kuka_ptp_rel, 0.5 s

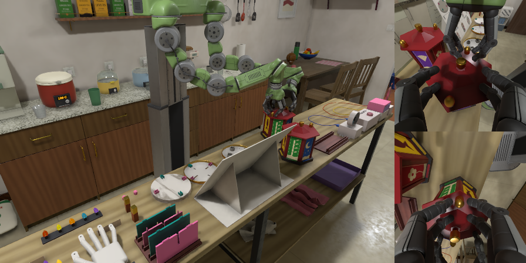R joints -37 27 26 60 59 -135 -88, 508 161 172, 0 17 -98, -100 4 0, 25, tips 19 -21 146, 18 20 146, -18 20 146, -18 -21 147. L joints 31 8 64 15 108 -143 38, 521 251 180, 5 -82 -57, -100 -7 0, 80, tips 19 48 147, 18 -48 146, -18 -48 146, -18 48 147. Torso joints 822. Base. Camera 929 -1106 709, -53 71 -46, 80 60 0

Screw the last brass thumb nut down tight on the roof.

R: PTP_REL {A1 0.45, A2 5.35, A3 -3.76, A4 -3.89, A5 9.46, A6 -10.00, A7 -38.17}
R: GRIP(25.4)
L: PTP_REL {A1 -0.01, A2 -0.07, A3 0.08, A4 0.02, A5 0.00, A6 0.01, A7 0.02}
L: SET_ring({ring_x 0.0, ring_y -0.5, ring_z -1.3})
